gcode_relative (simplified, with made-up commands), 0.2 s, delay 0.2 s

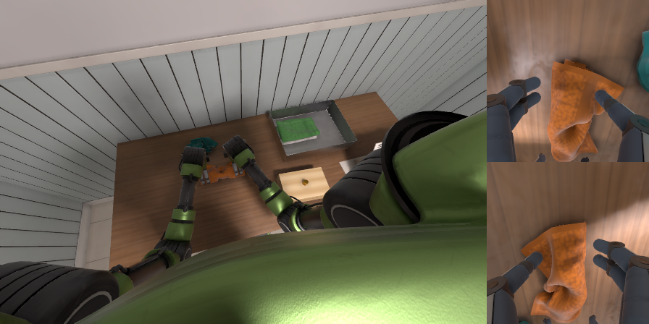R 449 -93 52, -21 0 -98, -98 -2 21, 68, tips 0 -43 145, 12 42 147, -12 42 146. L 456 64 51, -22 2 -98, 97 -8 -22, 73, tips 0 46 146, 12 -44 147, -12 -45 147. Base. Camera 91 -19 875, 41 -13 -90, -31 -95 0

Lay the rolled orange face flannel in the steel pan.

T1 G91 G1 X-0.5 Y-0.4 Z-1.9 A0.1 B0.2 C0.0 S60.7
T1 M100 (thumb) 0.0 1.0 0.0
T1 M100 (index) 0.0 -1.3 0.0
T1 M100 (middle) 0.0 -1.3 0.0
T2 G91 G1 X-0.7 Y-0.1 Z-2.5 A0.1 B-0.1 C-0.4 S69.1
T2 M100 (thumb) 0.0 -2.8 0.0
T2 M100 (index) 0.0 2.4 0.0
T2 M100 (middle) 0.0 2.2 0.0
